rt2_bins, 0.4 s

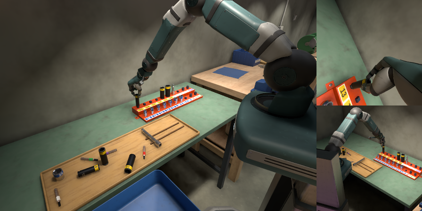R 704 -157 123, 2 -18 -98, 100 -2 2, 7, tips 16 32 125, 15 63 125, 7 45 63. Base. Camera 147 557 554, 44 -75 -49, -87 -49 -3

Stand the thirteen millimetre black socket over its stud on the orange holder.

0 127 128 126 128 132 130 255 128 127 128 128 129 129 128 127 128 128 128 128
